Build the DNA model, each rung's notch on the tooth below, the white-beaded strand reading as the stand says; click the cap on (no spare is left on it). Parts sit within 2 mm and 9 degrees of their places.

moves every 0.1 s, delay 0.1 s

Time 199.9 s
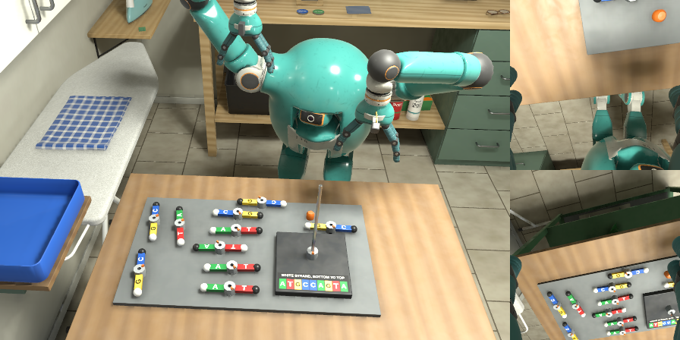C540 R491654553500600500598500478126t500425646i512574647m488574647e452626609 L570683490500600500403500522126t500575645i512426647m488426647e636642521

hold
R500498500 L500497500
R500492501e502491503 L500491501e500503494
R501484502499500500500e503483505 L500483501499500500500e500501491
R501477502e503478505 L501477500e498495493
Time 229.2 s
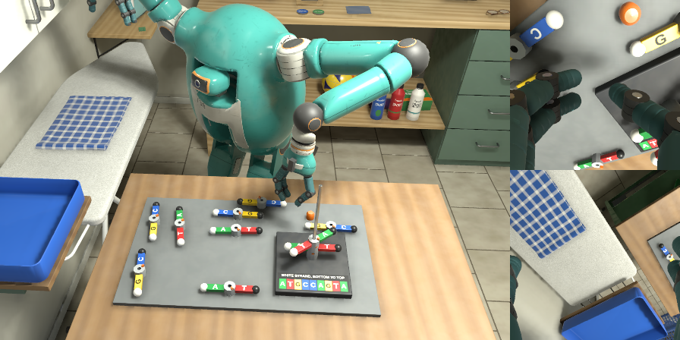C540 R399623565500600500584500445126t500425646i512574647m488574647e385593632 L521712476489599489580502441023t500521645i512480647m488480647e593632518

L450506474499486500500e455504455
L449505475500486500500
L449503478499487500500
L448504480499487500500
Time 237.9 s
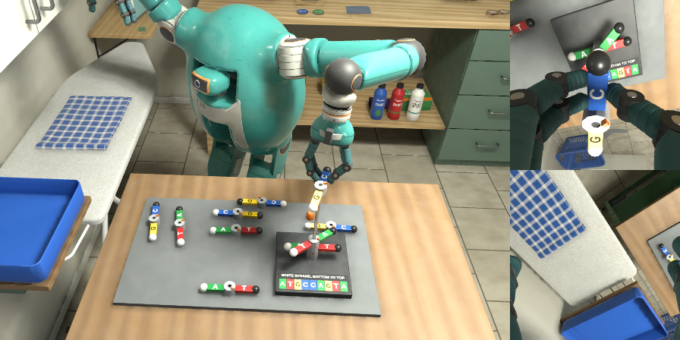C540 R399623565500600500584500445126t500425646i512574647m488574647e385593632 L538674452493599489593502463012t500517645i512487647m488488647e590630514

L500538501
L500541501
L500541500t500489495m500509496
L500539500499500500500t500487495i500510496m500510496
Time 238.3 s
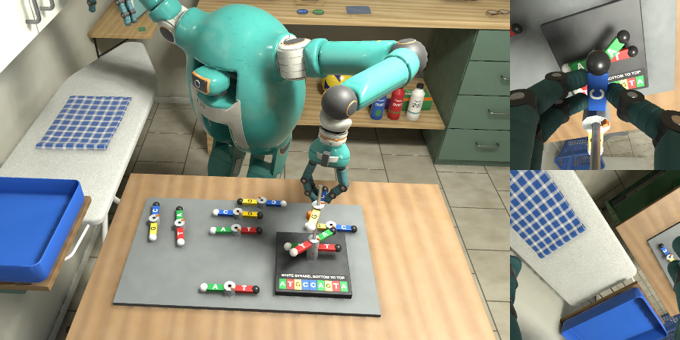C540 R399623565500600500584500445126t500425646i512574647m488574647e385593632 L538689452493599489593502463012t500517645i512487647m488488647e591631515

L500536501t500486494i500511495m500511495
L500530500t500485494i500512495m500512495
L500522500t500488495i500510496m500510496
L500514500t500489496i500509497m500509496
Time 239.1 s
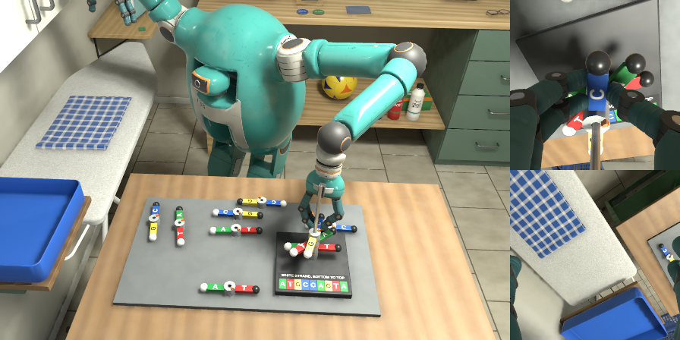C540 R399623565500600500584500445126t500425646i512574647m488574647e385593632 L538710452493599488593502463012t500517645i512487647m488488647e591633513

hold
L500500500t500495498i500504498m500504498
Lt500499500i500501500m500501500
Lt500501500i500499500m500498500
Lt500503500i500497500m500497500
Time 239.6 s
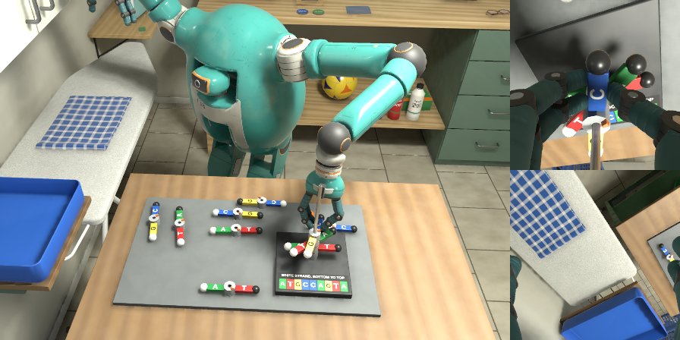C540 R399623565500600500584500445126t500425646i512574647m488574647e385593632 L538710452493599488593502463014t500518646i512486647m488487647e591633513

Lt500504500i500496500m500496500
Li500496500
Lt500501500i500495500m500495500
Lt500499500
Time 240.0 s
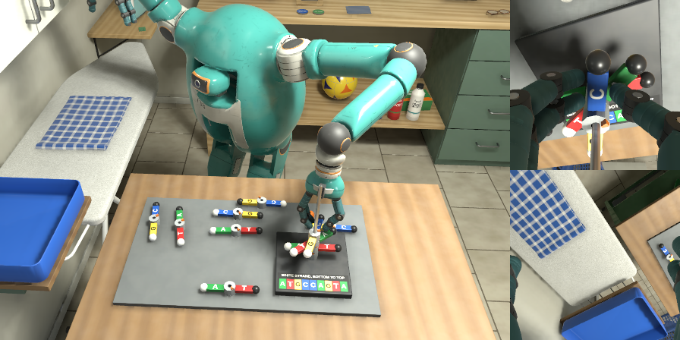C540 R399623565500600500584500445126t500425646i512574647m488574647e385593631 L538710452493599488593502463022t500522646i512482647m488483647e591633513

Lt500499500
hold
L501496502i500500499
L502488505
L503483510500501501500
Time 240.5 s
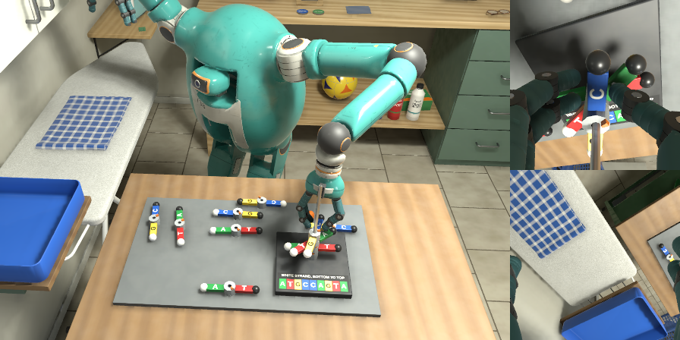C540 R399623565500600500584500445126t500425646i512574647m488574647e385594631 L538709453493599488593502463024t500521645i512480647m488480647e591632515

L505484515500502500500
L503489519500506500500e511502515
L497496522500512500500
L488504526499521500500
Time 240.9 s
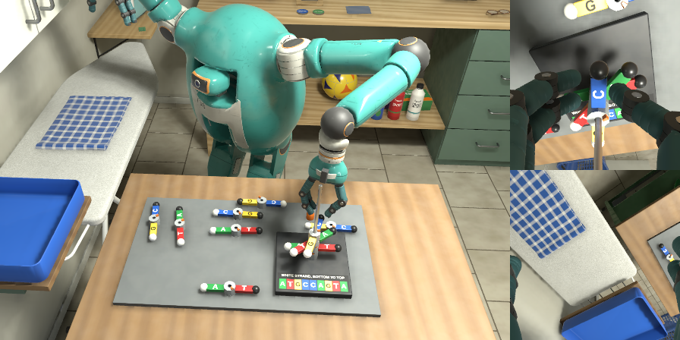C540 R399623565500600500584500445126t500425646i512574647m488574647e385593632 L539702460492599488590502457024t500521646i512480646m488480647e596633521

L481511531499530500500
L475514533499537500500
L472517535499539500500
L470519535500540500500
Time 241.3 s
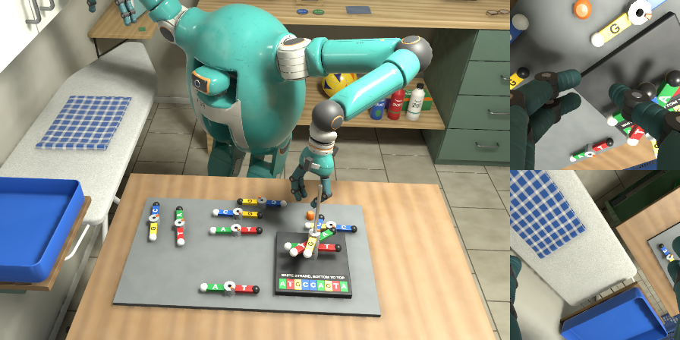C540 R399623565500600500584500445126t500425646i512574647m488574647e385593632 L531706471488599490566501425024t500521646i512480646m488480647e596632522

L470520535500541500500
L473521532500537501500
L477521528500531501500
L482520521500521500500
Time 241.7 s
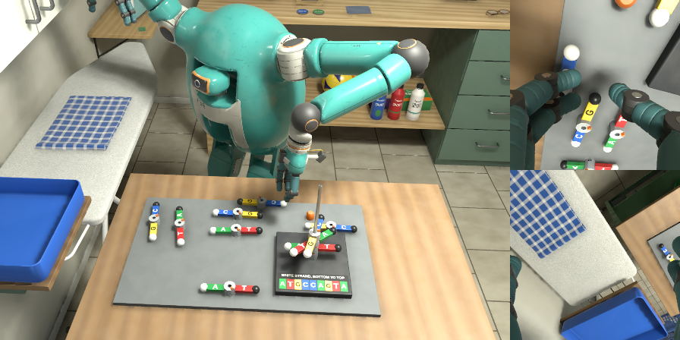C540 R399623565500600500584500445126t500425646i512574647m488574647e385593632 L519715486484599498513501401024t500521646i512480646m488480647e593632517

L489518513500510500500
L494513507
hold
hold
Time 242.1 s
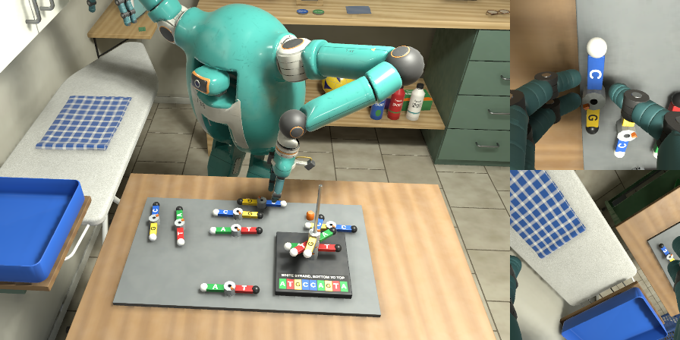C540 R399623565500600500584500445126t500425646i512574647m488574647e385593632 L513723493484599502493501400024t500521646i512480646m488480647e588634510

hold
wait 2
L500500499
hold
hold
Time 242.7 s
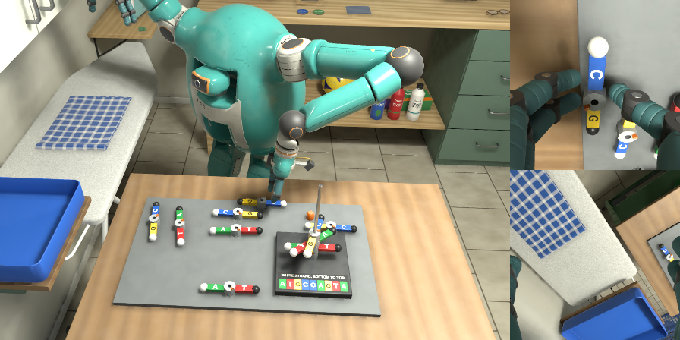C540 R399623565500600500584500445126t500425646i512574647m488574647e385593632 L513723493484599502493501400024t500521646i512480646m488480647e588634510

hold
L500506500
L500512499
L500516499
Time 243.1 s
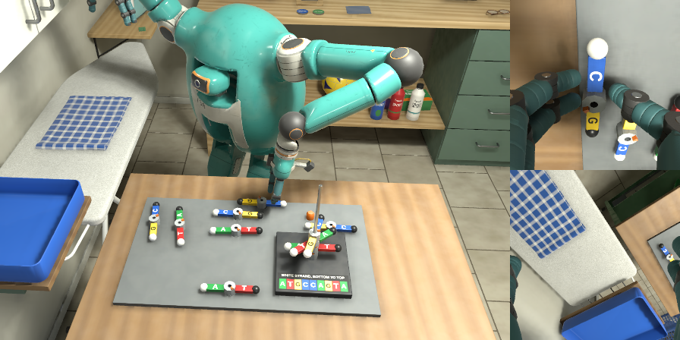C540 R399623565500600500584500445126t500425646i512574647m488574647e385593632 L513725493484599502493501400024t500521646i512480646m488480647e588634510

L500516500
L500512500
L500507500
L500503500
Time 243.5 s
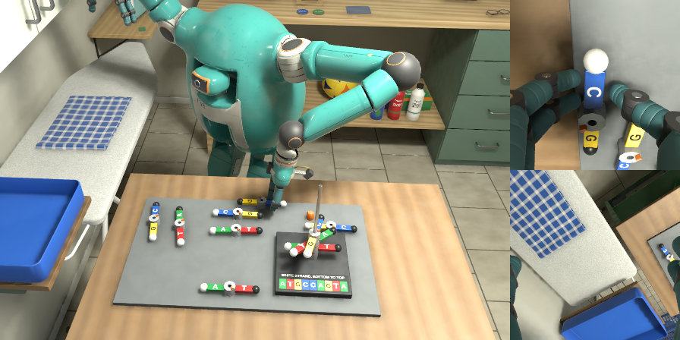C540 R399623565500600500584500445126t500425646i512574647m488574647e385593632 L513730493484599502493501400024t500521646i512480646m488480647e586636507

hold
hold
Lt500496500i500503500m500505500
Lt500495500i500504500
Lt500495500i500504500m500505500
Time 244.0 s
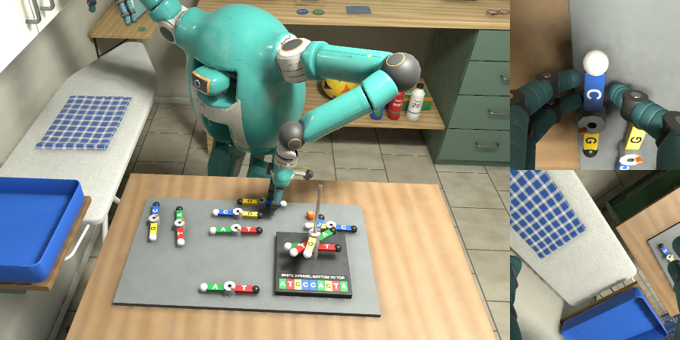C540 R399623565500600500584500445126t500425646i512574647m488574647e385593632 L513731493484599502493501400020t500519646i512481646m488482647e586636507

Lt500495500i500504500m500506500
Lt500499500i500504500m500501500
Li500504500
L500501500t500494498i500503499m500505498
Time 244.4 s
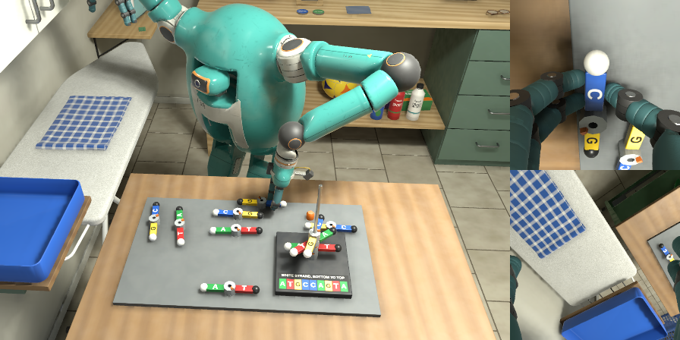C540 R399623565500600500584500445126t500425646i512574647m488574647e385593632 L513731493484599502493501400015t500516646i512484647m488485647e586636507

Lt500487495i500506497m500510496
L500499500t500483493i500510496m500513495
L500492500m500513495
R500500500 L500484500i500511496
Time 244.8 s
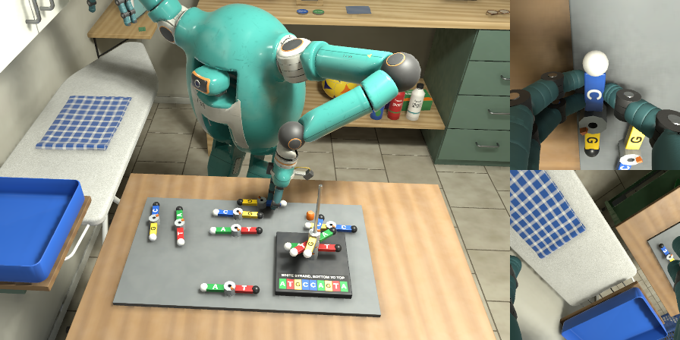C540 R399623565500600500584500445126t500425646i512574647m488574647e385593632 L513730493484599502493501400012t500514645i512485646m488485647e586636507

L501474498
L503467495500502500500
L506460488500508500500
L508455481500515500500
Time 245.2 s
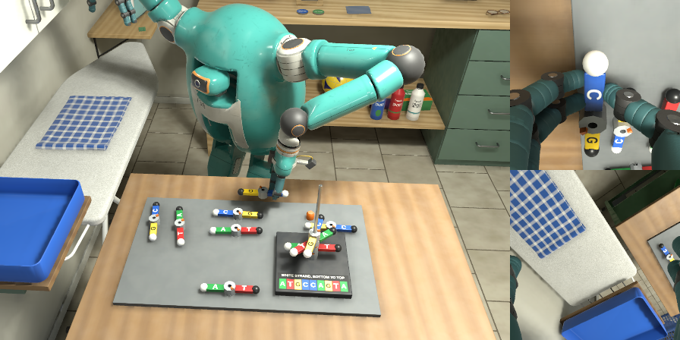C540 R399623565500600500584500445126t500425646i512574647m488574647e385593632 L514718491484599502491500400012t500514645i512485646m488485647e589633511

L509452476500520499500
L509452475501522499500
L508453474501523499500
L508453474500524499500
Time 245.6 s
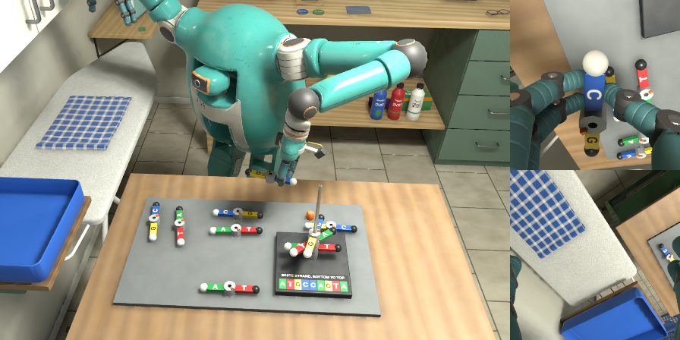C540 R399623565500600500584500445126t500425646i512574647m488574647e385593632 L518697481486599507462501408012t500514645i512485646m488485647e591631515

L508452474500524499500
L508453474500524499500
L509455471500524499500e482491486
L510458469499523499500
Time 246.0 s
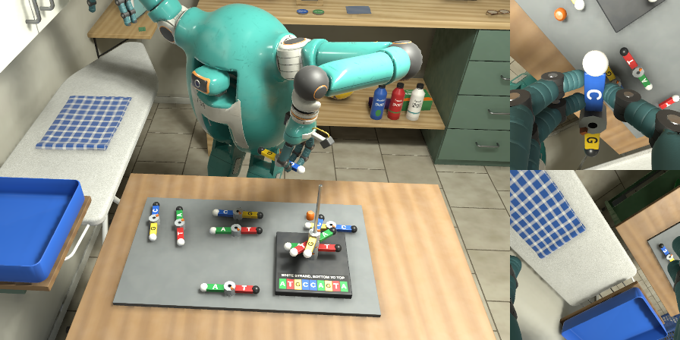C540 R399623565500600500584500445126t500425646i512574647m488574647e385593632 L522674467491599512429502430012t500514645i512485646m488485647e584629508

L513461464499524499500
L515471460499524499500
L517482457499523499500
L518492457499521499500
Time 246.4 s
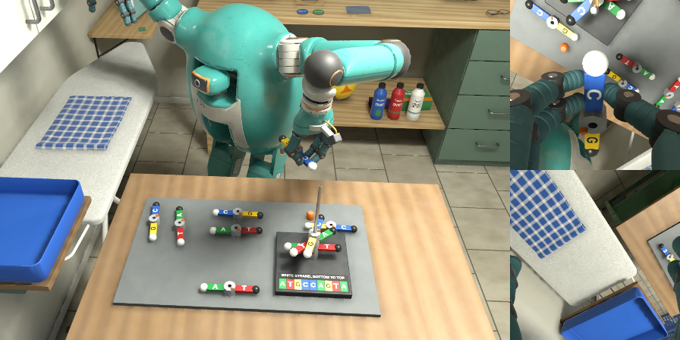C540 R399623565500600500584500445126t500425646i512574647m488574647e385593632 L528661453496599513411502455012t500514645i512485646m488485647e577626502

L517500462499515499500
L516506468499510499500
L513508476499505499500
L510506483
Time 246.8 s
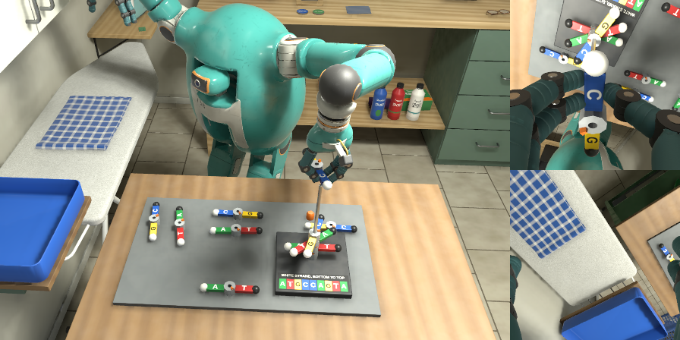C540 R399623565500600500584500445126t500425646i512574647m488574647e385593632 L535662438499599514403503474012t500514645i512485646m488485647e567625495

L505505491
L502505497
hold
L500501500499500500500
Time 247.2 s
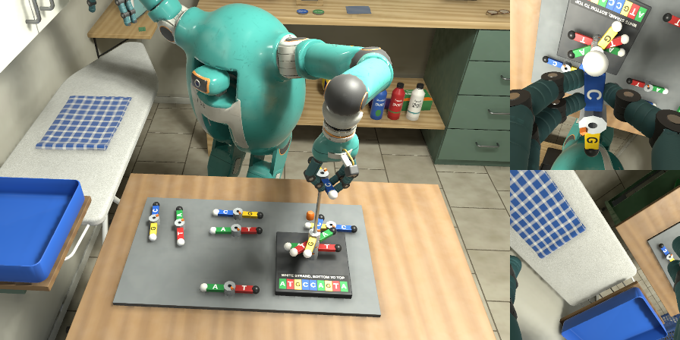C540 R399623565500600500584500445126t500425646i512574647m488574647e385593632 L537664435500599513403503475012t500514645i512485646m488485647e564626494

hold
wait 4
L500500501
hold
hold
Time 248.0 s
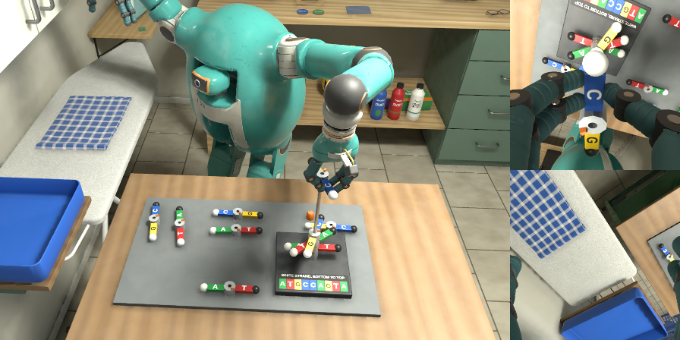C540 R399623565500600500584500445126t500425646i512574647m488574647e385593632 L537664435500599513403503475012t500514645i512485646m488485647e565626494

hold
L500502500
L500505501
L500508501
L500509500500500499500
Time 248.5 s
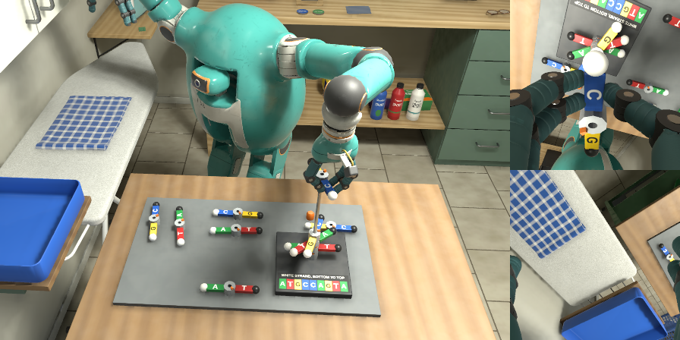C540 R399623565500600500584500445126t500425646i512574647m488574647e385593632 L537665435500599513403503475012t500514645i512485646m488485647e566627494

L500509500
L500509500
L500511500
L500514500
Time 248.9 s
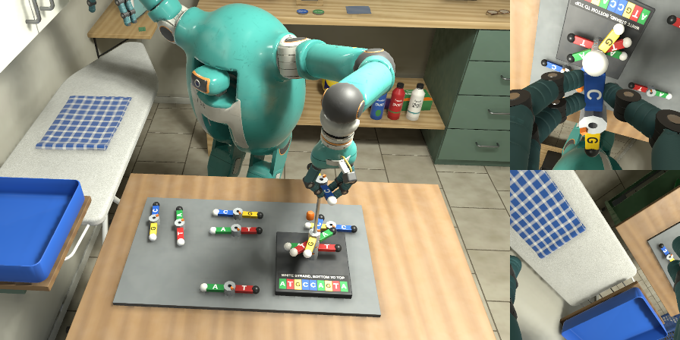C540 R399623565500600500584500445126t500425646i512574647m488574647e385593632 L537669435501599513403504475012t500514645i512485646m488485647e567628495

L500520500
L500527500
L501534500501500500500e505505501
L500537500
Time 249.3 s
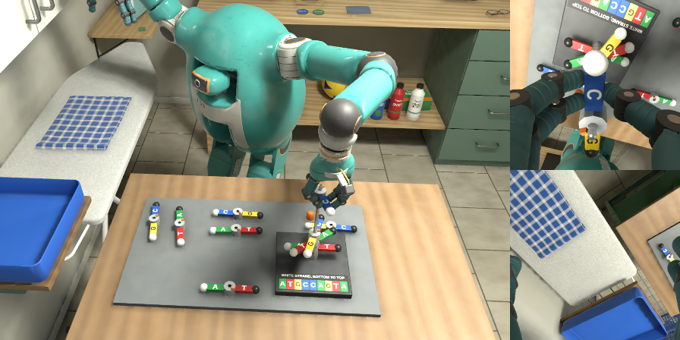C540 R399623565500600500584500445126t500425646i512574647m488574647e385593632 L537678435501599513403504475012t500514645i512485646m488485647e569630495

L499537500
L500537501501500501500
L500532500
L500526500
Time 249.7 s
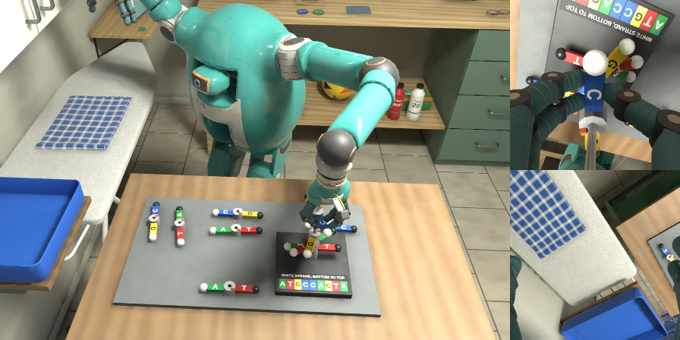C540 R399623565500600500584500445126t500425646i512574647m488574647e385593632 L538694435500599514403504475012t500514645i512485646m488486647e570634494

L500519500
L500512500
L500508500
L500506500
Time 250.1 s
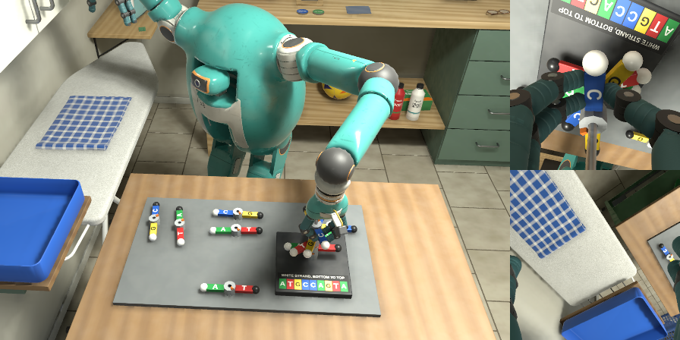C540 R399623565500600500584500445126t500425646i512574647m488574647e385593632 L538703435500599515403504475012t500514645i512485646m488486647e570636494

hold
hold
hold
Lt500493497i500506498m500506498
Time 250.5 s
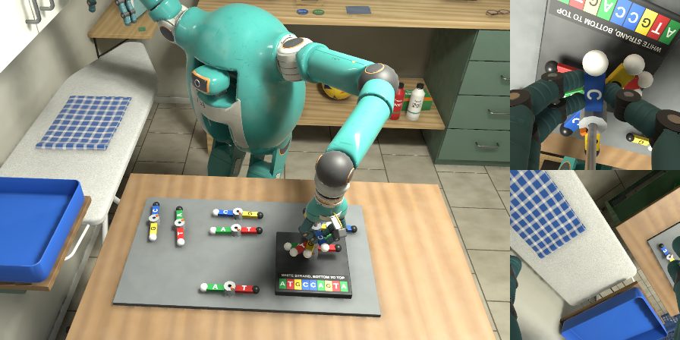C540 R399623565500600500584500445126t500425646i512574647m488574647e385593632 L538705435500599514403504475012t500514645i512485646m488486647e570637494

Lt500499500i500501500m500501500
Lt500501500i500498500m500498500
Lt500502500i500497500m500497500
Lt500503500i500496500m500496500
Lt500504500
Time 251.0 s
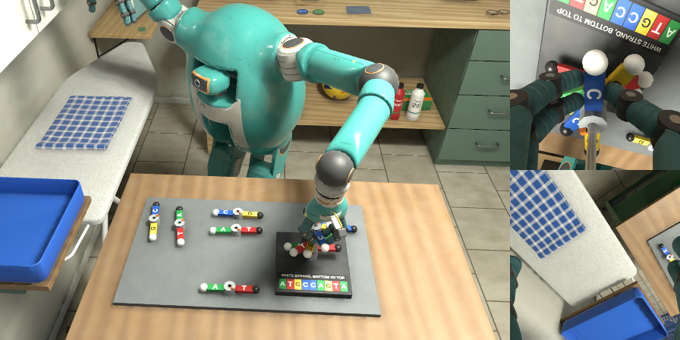C540 R399623565500600500584500445126t500425646i512574647m488574647e385593632 L538705435500599514403504475017t500516646i512483646m488483647e570637494

Lt500504500
hold
hold
hold
L501496499
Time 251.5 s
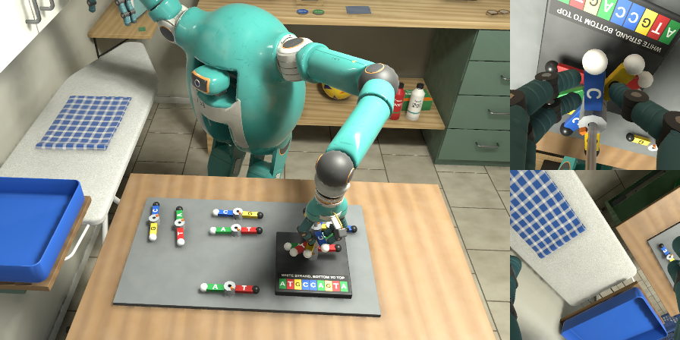C540 R399623565500600500584500445126t500425646i512574647m488574647e385593632 L538705435500599514403504475023t500521646i512480647m488480647e570637494

L501489496
L502484489
L504483481500501500500
L504486478500503500500
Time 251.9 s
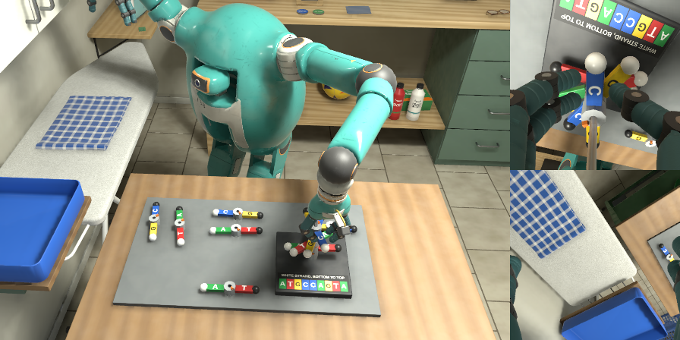C540 R399623565500600500584500445126t500425646i512574647m488574647e385593632 L539700432500599514403504475023t500521646i512480647m488480647e569636493

L502490479500505500500
L497494486500507500500
L491498496500509500500
L485502506500512500500
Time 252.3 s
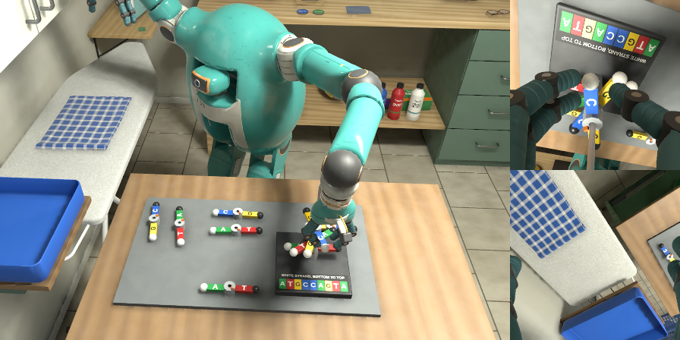C540 R399623565500600500584500445126t500425646i512574647m488574647e385593632 L538696424501599515401503484023t500521646i512480647m488480647e560637488

L480505515500516500500
L475508523500522500500
L471511529500528501500e511493507
L467513534500531501500
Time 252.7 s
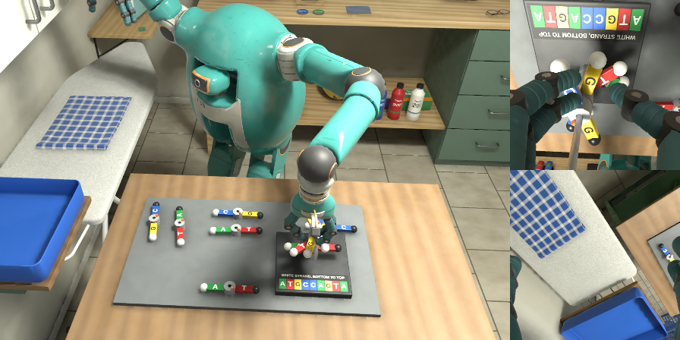C540 R399623565500600500584500445126t500425646i512574647m488574647e385593632 L529698432505599514401503512023t500521646i512480647m488480647e562637489

L465513537501533500500
L464513538501534500500
L464514537501534501500
L464514537501534501500
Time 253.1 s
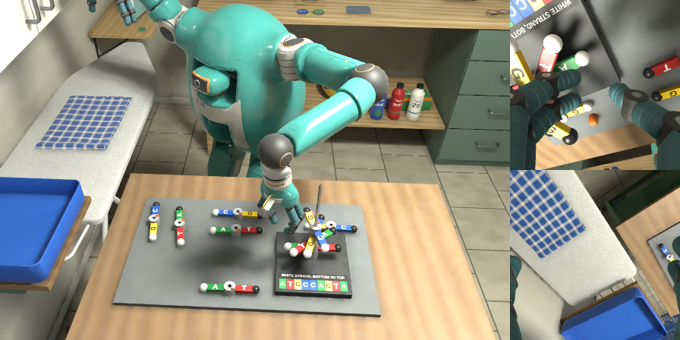C540 R399623565500600500584500445126t500425646i512574647m488574647e385593632 L513704448511599511419503559023t500521646i512480647m488480647e563635490

L464514537501534500500
L464514537501534500500e484501493
L464515538502534500500e480501492
L465515537501533500500e476503491
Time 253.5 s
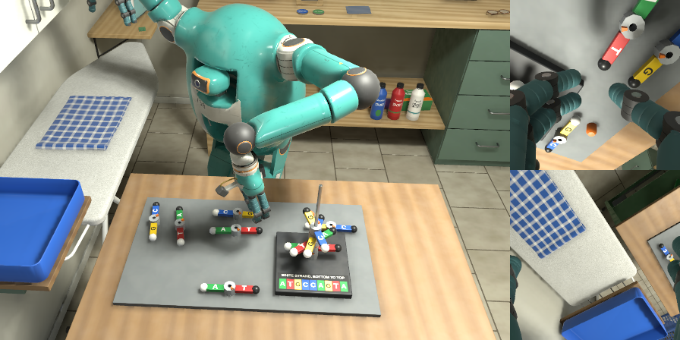C540 R399623565500600500584500445126t500425646i512574647m488574647e385593632 L497711464515599505460501591023t500521646i512480647m488480647e558636488

L466516535501532500500e474505491
L470517532501527500500
L475517526501518500500
L481516519501509500500
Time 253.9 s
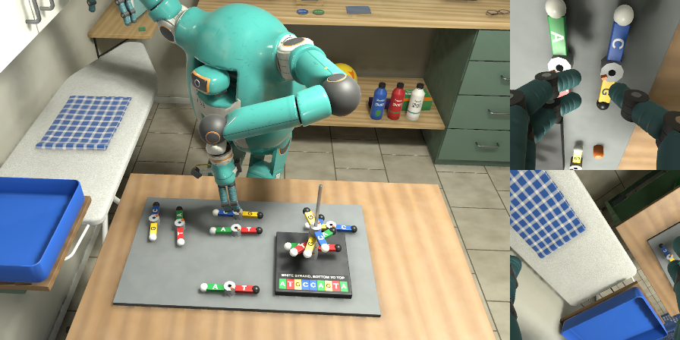C540 R399623565500600500584500445126t500425646i512574647m488574647e385593632 L483718479517599499502500600023t500521646i512480647m488480647e547638484

L488515512500503500500
L494511506
L498505502
L500501500
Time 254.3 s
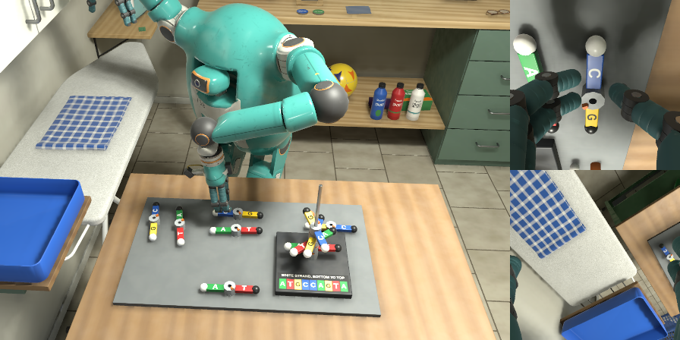C540 R399623565500600500584500445126t500425646i512574647m488574647e385593632 L479723483517599499508500600023t500521646i512480647m488480647e541642482

hold
hold
L500506500
L500512500
L500516500
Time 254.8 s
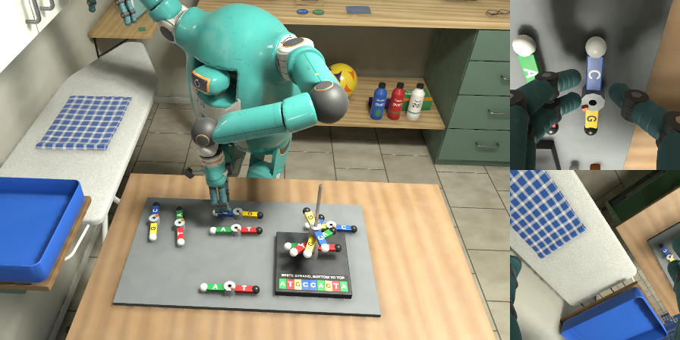C540 R399623565500600500584500445126t500425646i512574647m488574647e385593632 L479724483517599499507500600023t500521646i512480647m488480647e540642482

L500516499
L500512499
L500508500
hold
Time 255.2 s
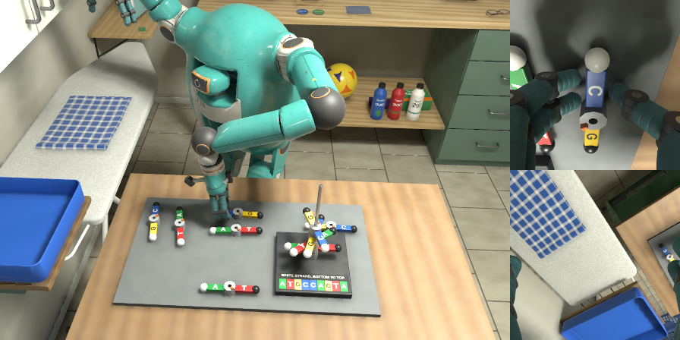C540 R399623565500600500584500445126t500425646i512574647m488574647e385593632 L479731483517599499507500600023t500521646i512480647m488480647e539646481

Lm500500499
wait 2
Lt500494500i500505500m500505500
Lm500504500
Lt500494500m500504500
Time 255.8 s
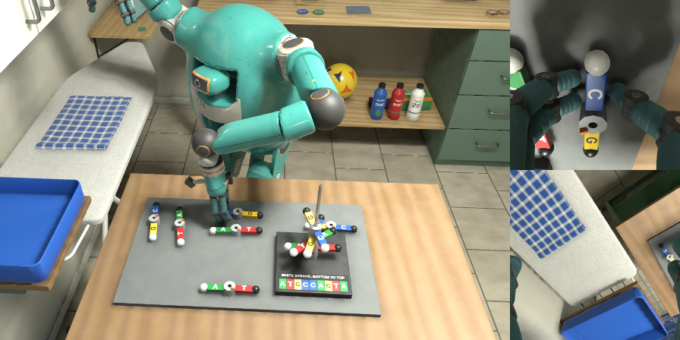C540 R399623565500600500584500445126t500425646i512574647m488574647e385593632 L479731483517599499507500600020t500518646i512481647m488482646e539646481

L500501501t500494500i500506500m500505500
Lt500499500m500500501
Li500506500m500499500
Lt500495498i500504499m500504499
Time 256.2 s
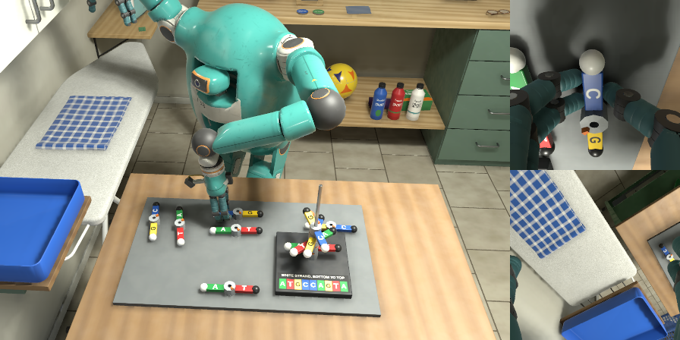C540 R399623565500600500584500445126t500425646i512574647m488574647e385593632 L479731483516599498507500600015t500515646i512482647m488484647e539646481

Lt500488496i500508497m500509497
Lt500483493i500512495m500513495
Lt500484493i500514495m500513495
L500497502i500514495
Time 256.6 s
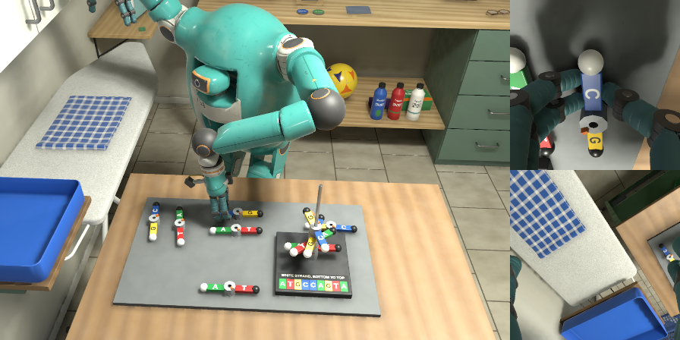C540 R399623565500600500584500445126t500425646i512574647m488574647e385593632 L479731483516599498507500600012t500513646i512482647m488484647e539646481

L500489501m500513495
L502477498
L505469496500498500500e510481504
L510463490500490500500
